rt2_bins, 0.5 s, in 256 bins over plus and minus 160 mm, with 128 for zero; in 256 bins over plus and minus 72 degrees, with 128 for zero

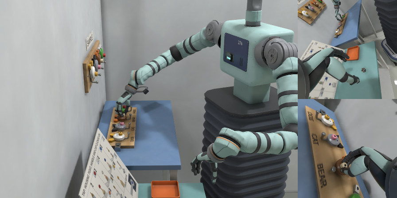R 486 -340 889, 3 1 -100, 96 27 3, 9, tips 12 28 104, 22 49 105, 6 50 104. L 391 367 934, 0 1 -100, -37 93 1, 61, tips 13 -2 105, 20 -76 106, 6 -76 106. Base. Camera 919 1298 1639, -31 -88 -37, -94 33 -1

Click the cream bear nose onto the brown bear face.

0 129 128 134 128 128 128 255 128 128 128 128 128 128 128 128 128 128 128 128 128 128 128 61 128 128 128 128 128 128 128 128 128 128 128 128
